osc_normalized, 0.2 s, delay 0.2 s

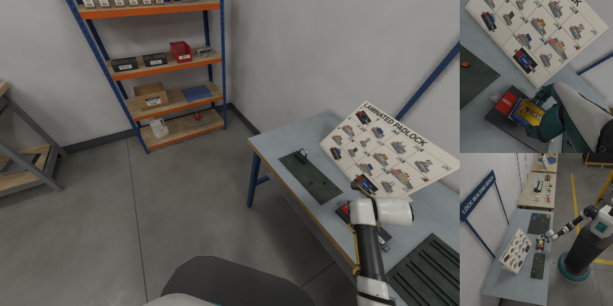R 462 -414 53, 0 0 -100, 70 -71 0, 47, tips 15 16 124, 24 78 125, 6 78 125, -10 42 57, -22 41 52. Base. Camera 69 17 691, 66 18 -73, 26 -96 0

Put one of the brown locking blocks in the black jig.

[0.004, 0.001, 0.137, 0.000, 0.000, 0.000, -0.09, 0.000, 0.000, 0.000, 0.000, 0.000, 0.000, 0.000, 0.000, 0.000, 0.000, -0.006, 0.006, 0.002, -0.003, 0.010, 0.000, 0.000, 0.000]
